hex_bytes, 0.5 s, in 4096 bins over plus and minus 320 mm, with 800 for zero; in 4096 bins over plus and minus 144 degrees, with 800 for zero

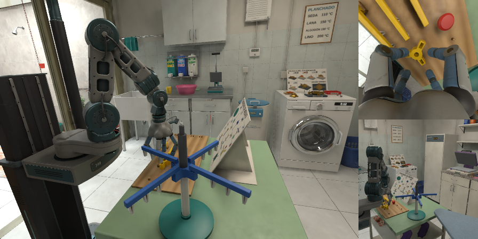R -98 395 734, 0 100 0, -8 0 -100, 68, tips 0 -43 157, 43 0 158, 0 43 158, -43 0 157. Base. Camera 471, -2 30 95, 100 5 0

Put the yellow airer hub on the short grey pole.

80480B8A48007F97F993E800800800800800800800800800800800800800800800
